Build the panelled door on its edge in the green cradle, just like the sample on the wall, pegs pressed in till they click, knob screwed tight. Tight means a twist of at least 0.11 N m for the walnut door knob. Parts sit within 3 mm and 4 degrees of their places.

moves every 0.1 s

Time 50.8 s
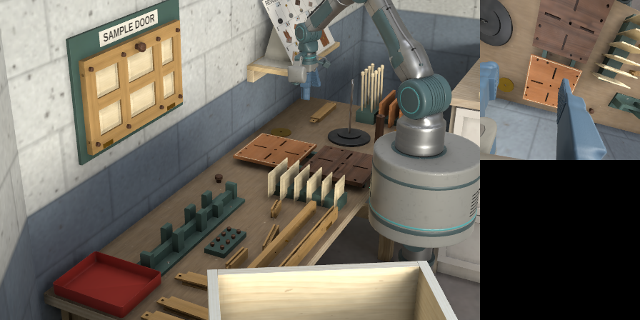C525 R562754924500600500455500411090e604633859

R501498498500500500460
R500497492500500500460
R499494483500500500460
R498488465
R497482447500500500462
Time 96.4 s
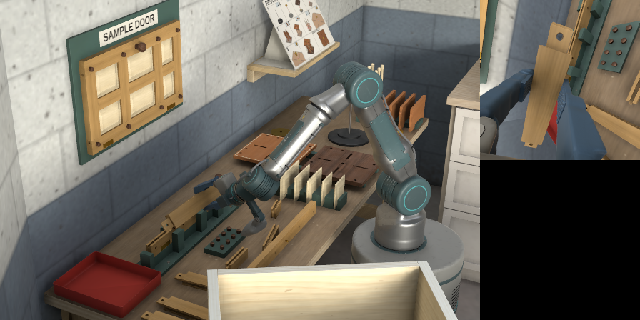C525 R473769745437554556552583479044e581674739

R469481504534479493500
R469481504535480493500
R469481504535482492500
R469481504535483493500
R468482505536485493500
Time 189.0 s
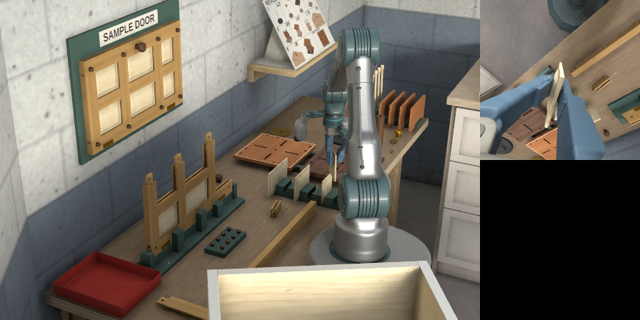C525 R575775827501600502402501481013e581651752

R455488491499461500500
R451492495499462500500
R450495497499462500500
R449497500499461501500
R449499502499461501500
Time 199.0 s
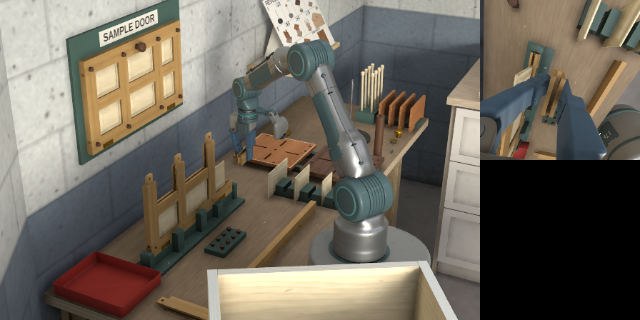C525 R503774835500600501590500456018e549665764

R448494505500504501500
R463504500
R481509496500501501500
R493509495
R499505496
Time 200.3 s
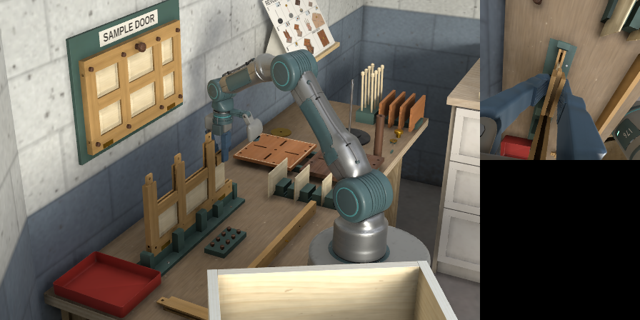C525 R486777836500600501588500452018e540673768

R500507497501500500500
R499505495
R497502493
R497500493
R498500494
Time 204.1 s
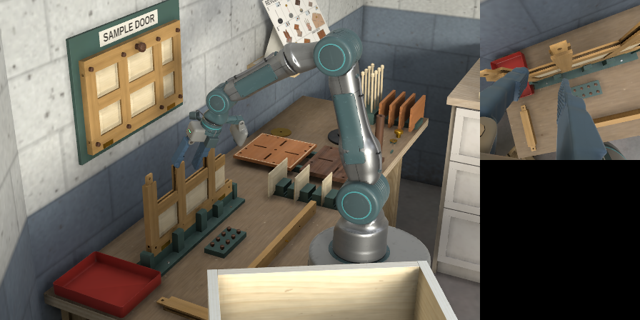C525 R465750764464592518584523550053e564645720

R502533437497486492500
R502536438497486492500
R502537439497486491500
R502537440496487491500
R501539441497487490500
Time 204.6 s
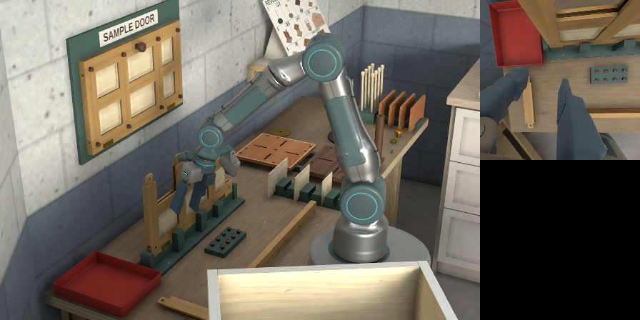C525 R465769732476597507572514568053e555647716

R500542444497487490500
R499546447498488491500
R498548450498489491500
R498549451499489491500
R497550453499489491500
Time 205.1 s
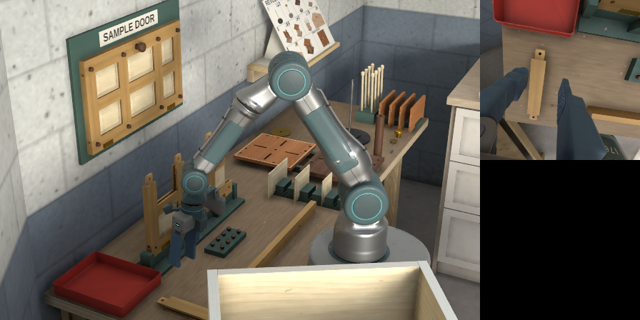C525 R463794705492600502557503582053e533656708

R498547459499490492500
R498541469499493494500
R499528483499496497500
R501517494
R501507500
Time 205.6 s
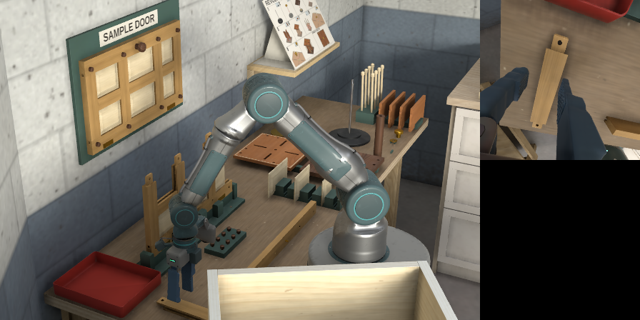C525 R462810693499600501549499587053e518668700

hold
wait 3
R501499501
R502499502
R502499502
hold
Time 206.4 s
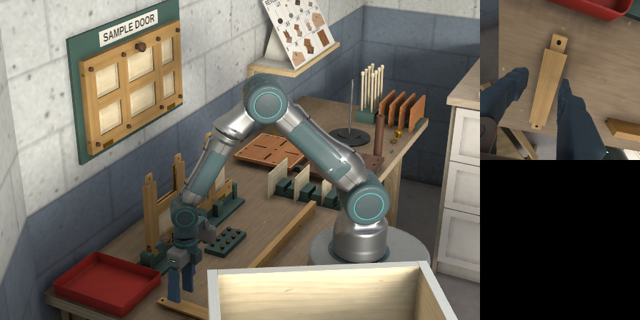C525 R462811694499600501549500587053e517669701

R501499501
hold
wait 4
R502502500
R503507500500500499500
R504515500
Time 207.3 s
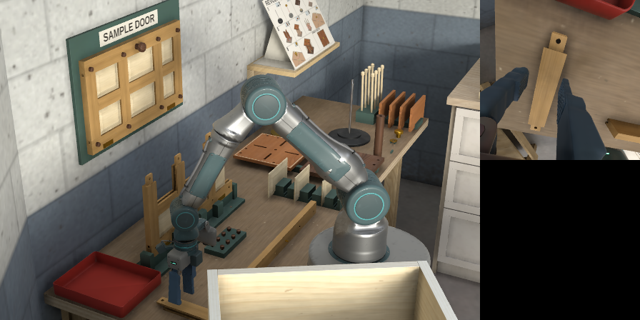C525 R463814694500600501549499587053e516670700

R504520500
R503522500
R502520500
R500514500
R500507499
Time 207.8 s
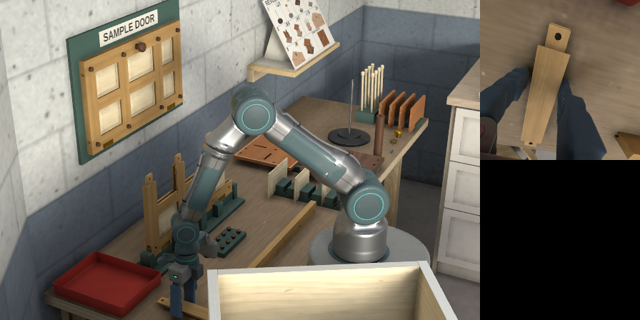C525 R463824694500600501549499587053e510676699

hold
R501499499
hold
R501499500500500500460
R501499501500500500460
R501499501500500500460
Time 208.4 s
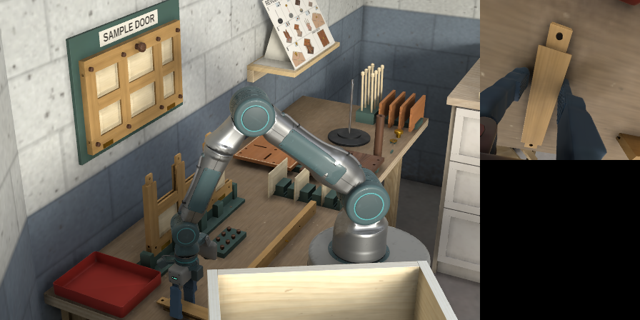C525 R463824693500600501549499587046e509677699

R501498501500500500460
R501498500500500500490
R501498500500500500490
R501498500499500500490
hold
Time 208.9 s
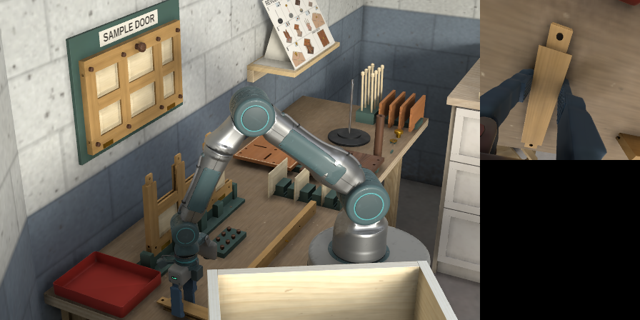C525 R463824693500600500549500587043e509677699

hold
hold
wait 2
R501487500
R502474500500501500500
R504462502499505500500
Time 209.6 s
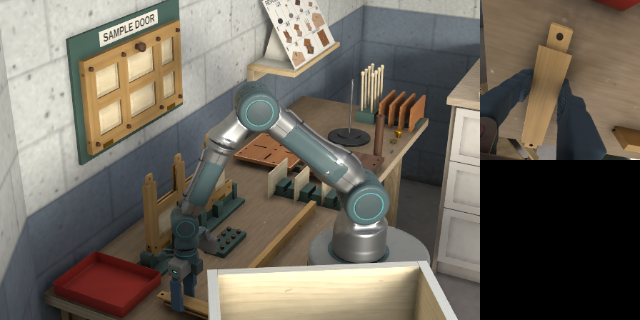C525 R464817693500600500550500586043e512673700

R508455504497511500500
R514450506494523500500
R520449508491533499500
R522449510490537499500
R522449511489537499500
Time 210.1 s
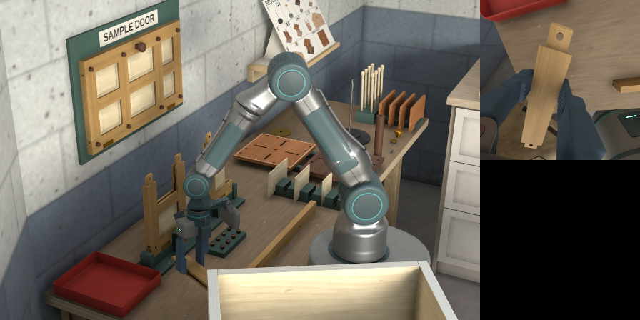C525 R471794697497599489582509556043e533657707

R522449512489538499500
R522450513488538499500
R521453515487537500500
R519455518487536501500
R518456520486536501500
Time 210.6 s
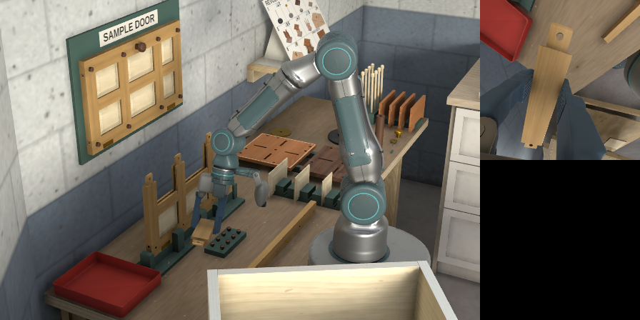C525 R482767705481594472597514481043e563645713

R517457521485536502500
R517458522485536503500
R517459523485536502500
R516460525484535503500
R514462528484534504500
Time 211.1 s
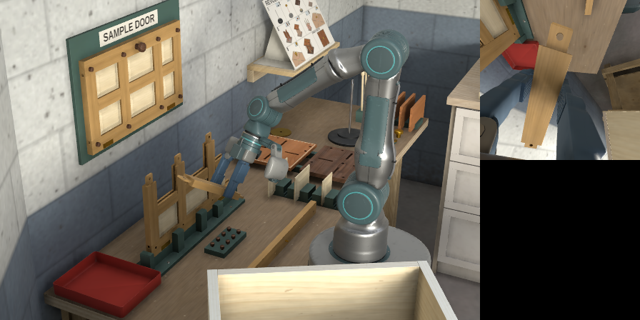C525 R491746718455583467563504422043e592642707

R514464531483534504500
R513466532482534505500
R512467535482534506500
R512469537482534507500
R512470538481533507500
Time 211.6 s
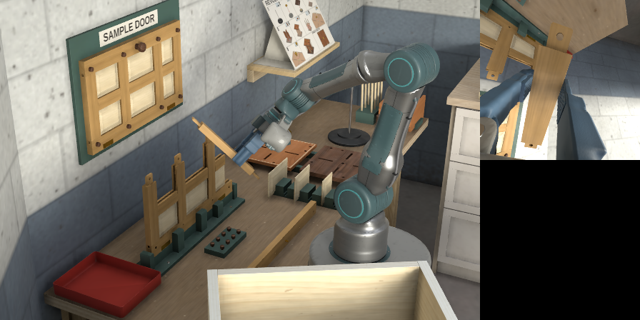C525 R498728736429567478507476403043e605646692

R512471540481533507500
R511473542480532507500
R510476544478531508500
R509480547476529509500
R508484551474527510500
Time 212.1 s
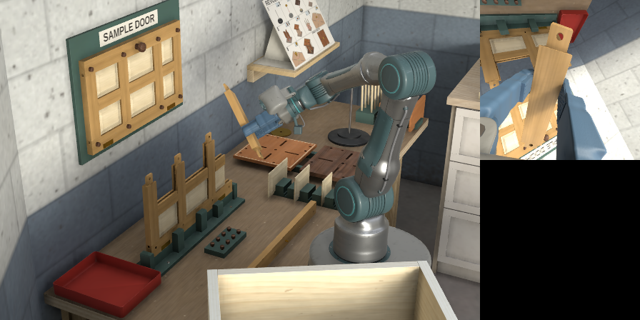C525 R504716759413550498465437431043e600647682

R507487554473525511500
R506489555472525511500
R505491555471524511500
R505494555471523512500
R503500555471521513500
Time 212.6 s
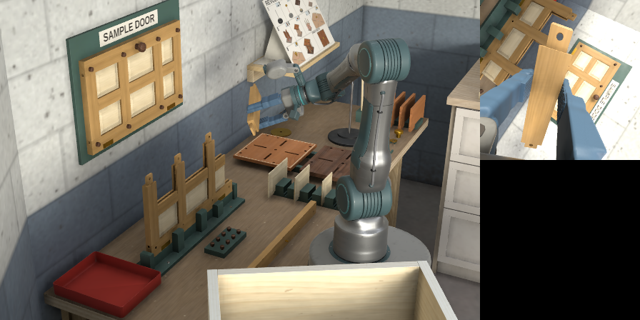C525 R507711787407534514465407491043e589643696

R500506555470520514500
R497512556469517515500
R496516555468515516500
R494520555467515517500
R493522554467514517500
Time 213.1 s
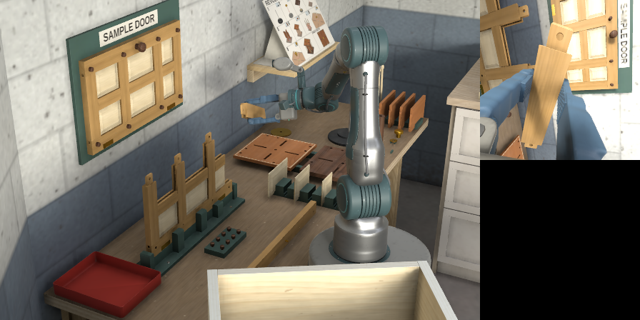C525 R505719817405518526498415552043e582644727

R491527552468513517500
R489532551468513518500
R486538548468512519500
R484543546468511520500
R482547545468511520500
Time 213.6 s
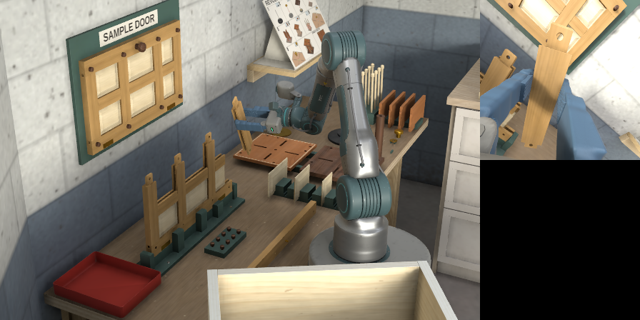C525 R499737844408504539535464586043e573656761

R482547542470511519500
R483541529477508515500
R485532514485505509500
R488521501493503504500
R491513495
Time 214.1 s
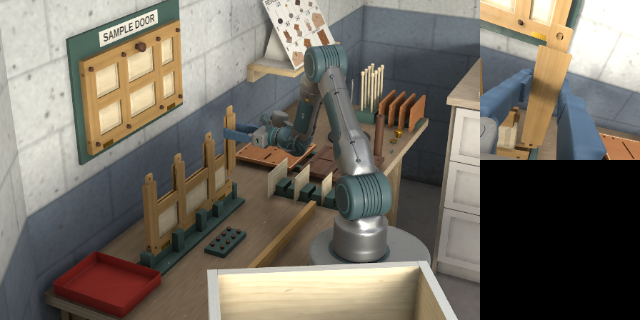C525 R492754855413499549549499587043e563672779

R495506495
hold
hold
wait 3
R500498497
hold
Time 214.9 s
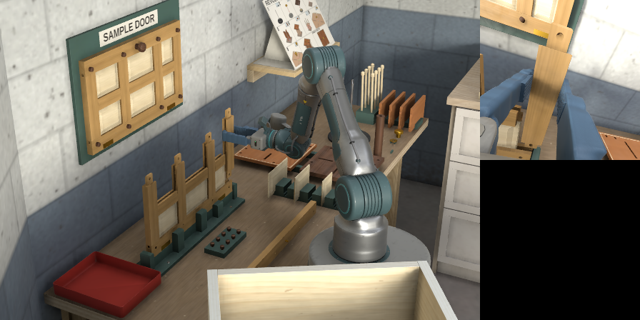C525 R491756854412500548548499588043e562673779

R500498497
hold
hold
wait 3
R500501499499500500500
R499504499
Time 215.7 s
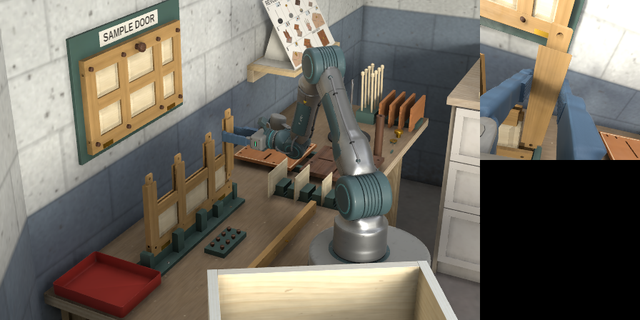C525 R490756854412500548548500588043e562673779

R499506498
R499506497
R499504495
R498501493
R497499493
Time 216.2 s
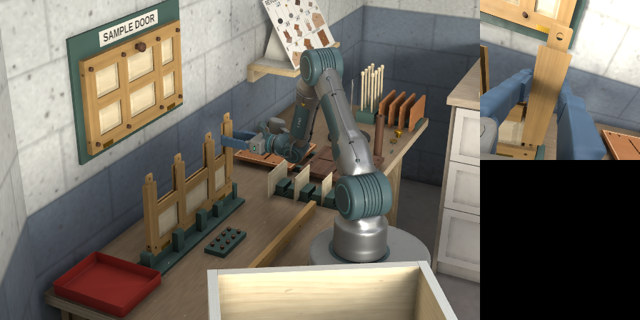C525 R489759852413500548548500587043e560675781

R497499493
hold
hold
hold
hold
R500501498
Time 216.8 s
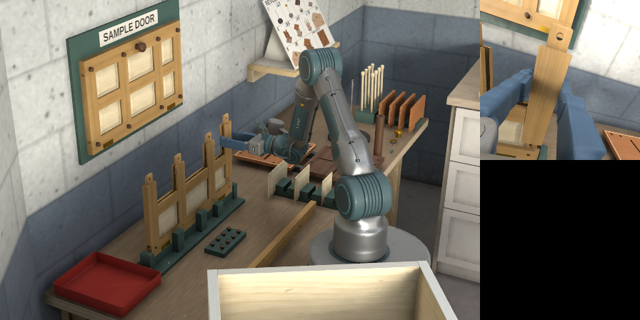C525 R489760851412500548548500588043e560675780

R500504498
R500508499
R501511499
R501511499
R501508499
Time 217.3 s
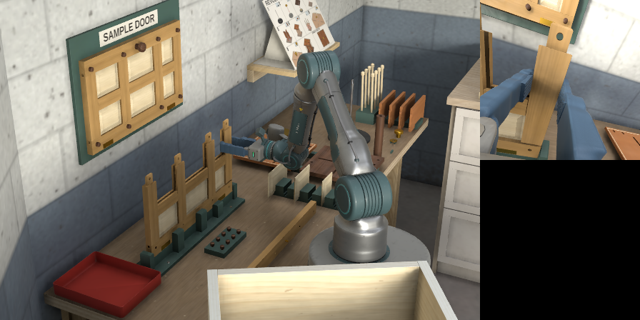C525 R489765851412500548548500588043e559678783

R501504499
hold
hold
R500500498500500499511
hold
hold
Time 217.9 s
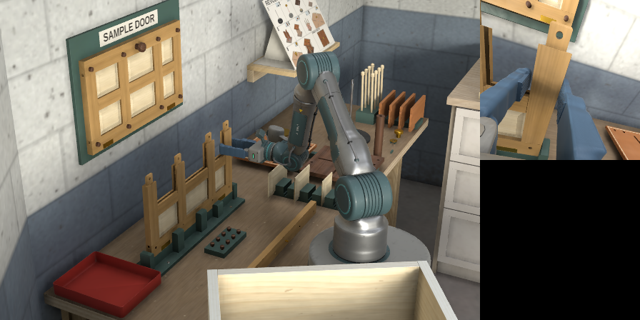C525 R489766851412501548548500588054e558679784

R500498499
hold
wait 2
R509498496
R518499492500500500470
R530501489502496495500
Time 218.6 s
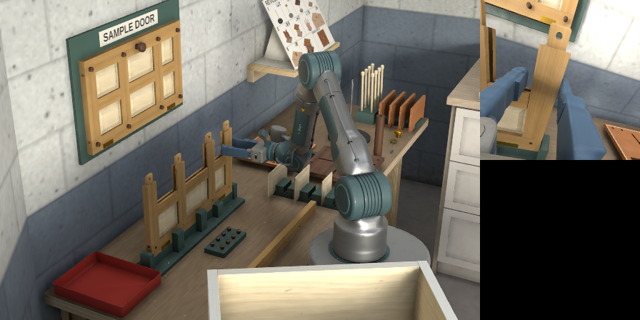C525 R492766850412501548548500588053e560678784

R538505488504491489500
R544509492506485481500
R546513496508480473500
R549516498509477469500
R551517499509476467500
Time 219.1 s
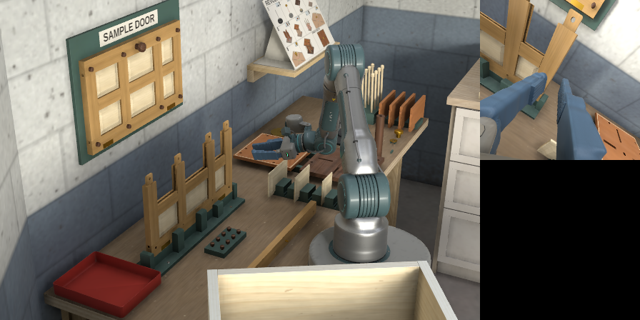C525 R514772846408530524518477596024e578672781

R552517500509476467500
R553517501510476467500
R554517501510476467500
R554516502510476466500
R555515502510477466500
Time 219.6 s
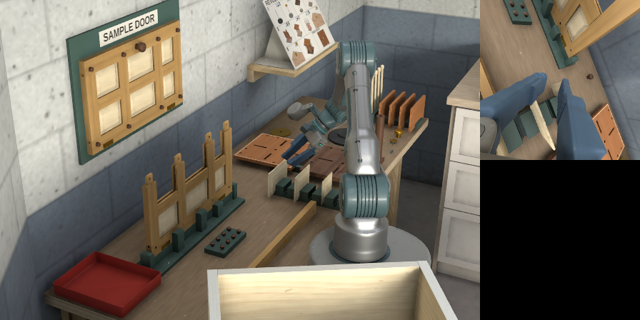C525 R542782847435576498459467585024e584668778

R556514503510477467500
R556514503510476467500
R555514504510477467500
R547514503508480471500
R538514503507484476500
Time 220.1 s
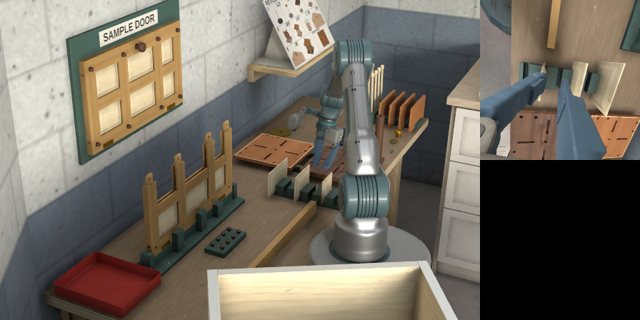C525 R567789848483598496419488558024e581667776

R522514502504490486500
R508511500502496494500
R501506499
R500501499
hold
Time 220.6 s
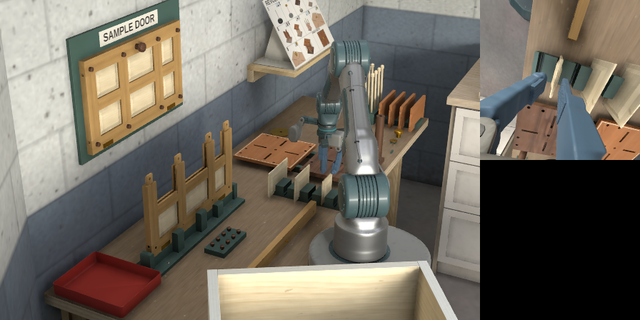C525 R575795849500600500412501548024e580668778

hold
hold
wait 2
R499506497
R498514497501500500500
R499520497
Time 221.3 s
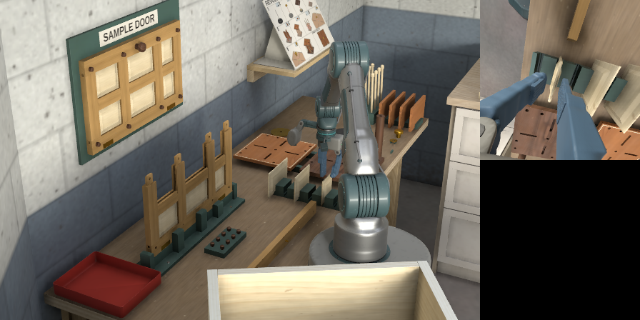C525 R574799849501600500412500548024e580669779

R500521498
R500521499
R500520499
R502514499
R503507498
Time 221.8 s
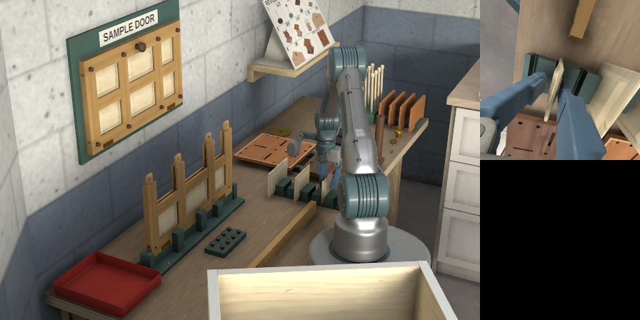C525 R575809849501600500412500548024e579674784

R502502498
hold
hold
R500498499500500501476
hold
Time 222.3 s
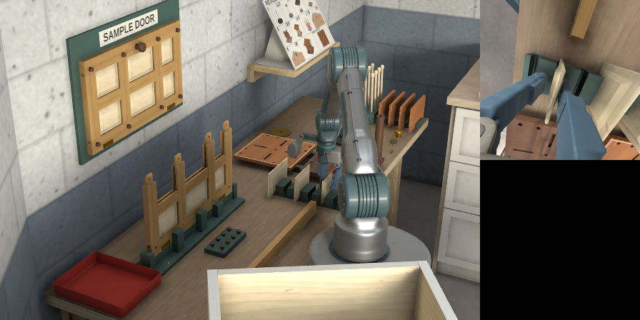C525 R575810849500600500412500548024e579675785

hold
hold
hold
hold
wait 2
R500487499
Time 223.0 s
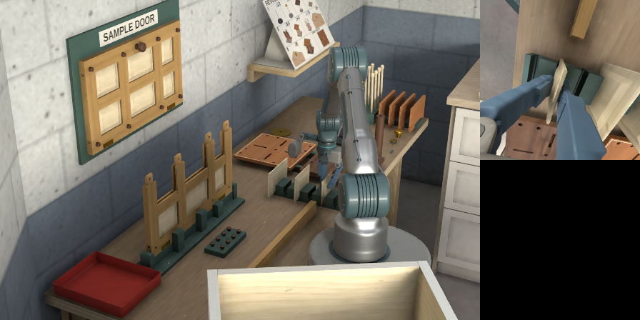C525 R575810849500600500412500548013e580675785

R500473499
R500460499501500500500
R498456497
R485454494
R469455490
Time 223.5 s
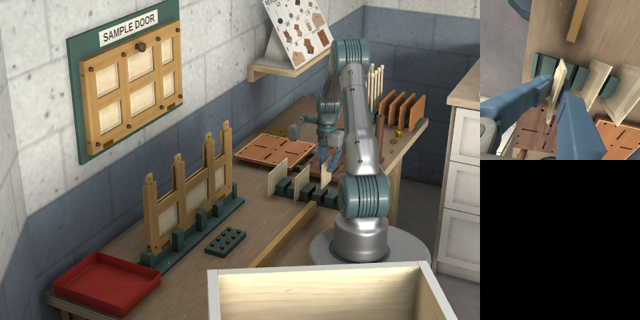C525 R573791848500600501412499548013e579665774

R455456486
R449456483
R447456483499500500500
R447457483
R447457483
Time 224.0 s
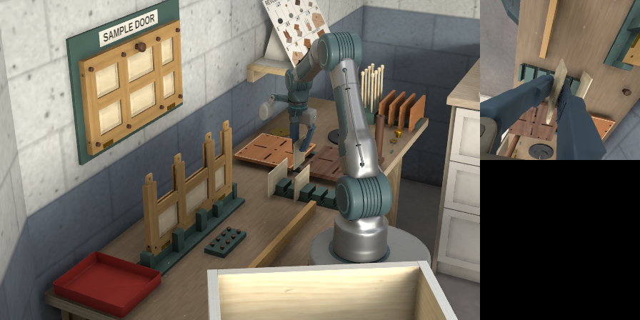C525 R546768840501600501412500548013e570657760

R447457483
R447457483
R446457483
R446457483
R447457483
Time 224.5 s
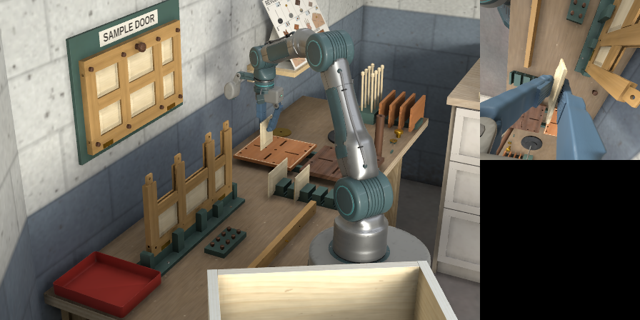C525 R521748833501600501412500548013e562654752

R447457483
R448459484
R455471491
R465484498
R477496503
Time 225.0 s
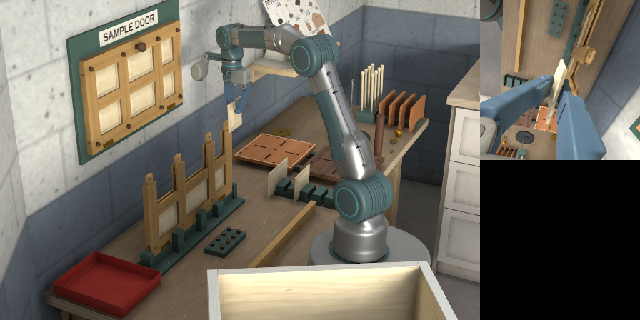C525 R493729826501600500412500548013e551658752

R487500503
R495500501
hold
R500499499
hold
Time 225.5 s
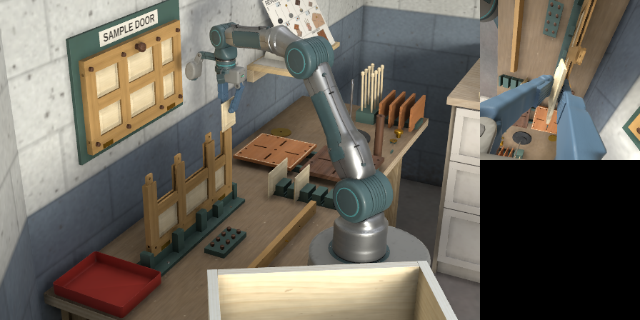C525 R489730828500600500412500548013e549659754

hold
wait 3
R497498500
R492498503
R484498507
R479499510501500501500
